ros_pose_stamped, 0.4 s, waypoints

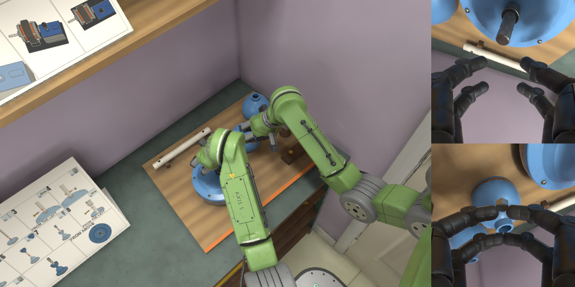R 566 -155 979, 45 8 -89, 35 90 26, 7, tips 18 -12 130, 18 11 131, -18 6 130, -18 -6 130. L 586 18 1027, 57 -5 -82, -23 95 -21, 38, tips 19 27 147, 18 -27 146, -18 -27 147, -18 27 146. Base. Camera 130 231 1786, 50 -28 -82, -63 -77 -12
right_pose: {position: {x: 0.5664, y: -0.1554, z: 0.9787}, orientation: {x: 0.207, y: 0.949, z: 0.089, w: 0.219}}
right_gripper: {position: 0.0073}
right_thumb: {thumb_x: 0.0184, thumb_y: -0.0119, thumb_z: 0.1302}
right_index: {index_x: 0.0184, index_y: 0.0114, index_z: 0.1306}
right_middle: {middle_x: -0.0184, middle_y: 0.0060, middle_z: 0.1302}
right_ring: {ring_x: -0.0184, ring_y: -0.0059, ring_z: 0.1302}
left_pose: {position: {x: 0.5860, y: 0.0183, z: 1.0275}, orientation: {x: -0.144, y: 0.943, z: -0.069, w: 0.292}}
left_gripper: {position: 0.0378}
left_thumb: {thumb_x: 0.0187, thumb_y: 0.0272, thumb_z: 0.1467}
left_index: {index_x: 0.0184, index_y: -0.0266, index_z: 0.1464}
left_middle: {middle_x: -0.0184, middle_y: -0.0268, middle_z: 0.1466}
left_ring: {ring_x: -0.0184, ring_y: 0.0268, ring_z: 0.1464}
base: {forward: 0.0000, left: 0.0000, turn_left: 0.000}

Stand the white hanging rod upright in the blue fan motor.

right_pose: {position: {x: 0.6034, y: -0.1346, z: 1.0012}, orientation: {x: 0.367, y: 0.897, z: 0.222, w: 0.106}}
right_gripper: {position: 0.0000}
right_thumb: {thumb_x: 0.0184, thumb_y: -0.0084, thumb_z: 0.1284}
right_index: {index_x: 0.0184, index_y: 0.0065, index_z: 0.1282}
right_middle: {middle_x: -0.0184, middle_y: 0.0000, middle_z: 0.1273}
right_ring: {ring_x: -0.0184, ring_y: 0.0001, ring_z: 0.1273}
left_pose: {position: {x: 0.6578, y: 0.0464, z: 0.9924}, orientation: {x: -0.401, y: 0.869, z: -0.137, w: 0.257}}
left_thumb: {thumb_x: 0.0187, thumb_y: 0.0271, thumb_z: 0.1463}
left_index: {index_x: 0.0184, index_y: -0.0262, index_z: 0.1465}
left_middle: {middle_x: -0.0184, middle_y: -0.0262, middle_z: 0.1465}
left_ring: {ring_x: -0.0184, ring_y: 0.0265, ring_z: 0.1464}
base: {forward: -0.0002, left: 0.0001, turn_left: 0.000}
